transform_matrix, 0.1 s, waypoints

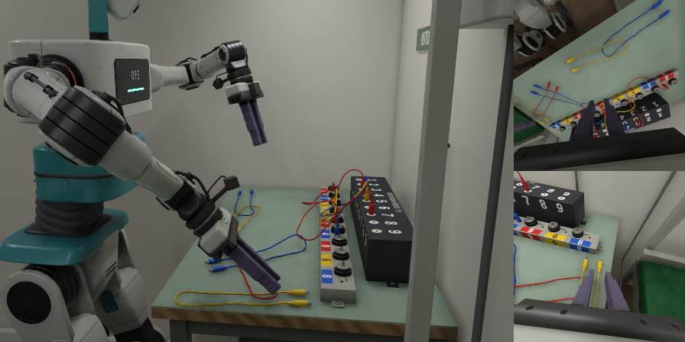R 478 -195 831, 70 8 -71, 11 -99 0, 26. L 397 287 1029, 32 -12 -94, 35 94 0, 22. Base. Camera 551 -1053 1251, -12 97 -22, 99 12 1
right matrix: 0.703 0.110 0.703 0.478 0.078 -0.994 0.078 -0.195 0.707 0.000 -0.707 0.831; gripper: 0.026
left matrix: -0.881 0.349 0.319 0.397 0.329 0.937 -0.116 0.287 -0.340 0.003 -0.941 1.029; gripper: 0.022
base: 0.000 0.000 0.000

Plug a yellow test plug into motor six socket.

right matrix: 0.704 0.110 0.702 0.482 0.075 -0.994 0.080 -0.195 0.706 -0.004 -0.708 0.831
left matrix: -0.880 0.344 0.326 0.397 0.324 0.939 -0.117 0.288 -0.347 0.003 -0.938 1.029
